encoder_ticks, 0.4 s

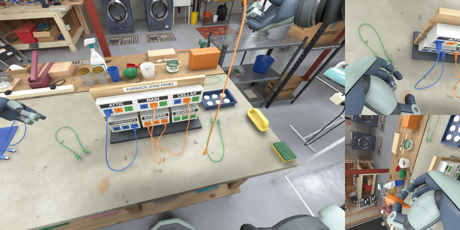R joints 154 66 77 106 53 -15 82, 504 -220 613, 57 79 22, 60 -22 -77, 3, tips 15 27 90, 16 47 92, 5 38 53, -9 36 47. L joints 151 15 -44 87 -68 -51 69, 460 329 351, -20 -80 -57, -58 -38 72, 19, tips 14 -17 90, 14 -62 91, 5 -36 63, -8 -34 56. Torso joints 832. Base. Head -8 49. Camera 131 -12 683, 65 -10 -75, -15 -99 0
3799,2800,2919,3257,2647,1877,2982,3,15,27,90,16,47,92,5,38,53,-9,36,47,3764,2218,1548,3034,1278,1464,2834,19,14,-17,90,14,-62,91,5,-36,63,-8,-34,56,832,0,0,2048,1952,2602

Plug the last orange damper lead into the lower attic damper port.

3820,2798,2952,3349,2637,1863,3038,0,15,31,89,17,42,89,5,38,52,-9,36,47,3764,2218,1548,3033,1278,1464,2834,19,14,-17,90,14,-62,91,5,-36,63,-8,-34,56,832,0,0,2048,1952,2602
